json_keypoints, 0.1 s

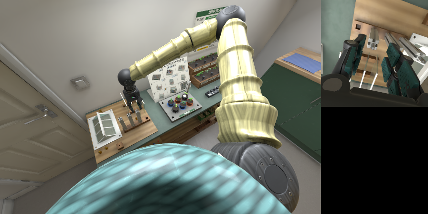R 585 -70 1083, 0 1 -100, -9 100 1, 42. Base. Head -25 53. Camera 117 -32 1665, 54 -25 -80, -42 -91 0
{"arm": {"points": [585.4, -70.6, 1202.8, 588.1, -100.6, 1082.7, 582.4, -39.2, 1083.0]}, "base": [0.0, 0.0, 0.000], "head": [-0.436, 0.926]}

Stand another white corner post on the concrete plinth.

{"arm": {"points": [586.1, -72.3, 1186.6, 588.8, -102.3, 1066.5, 583.1, -41.0, 1066.8]}, "head": [-0.433, 0.925]}
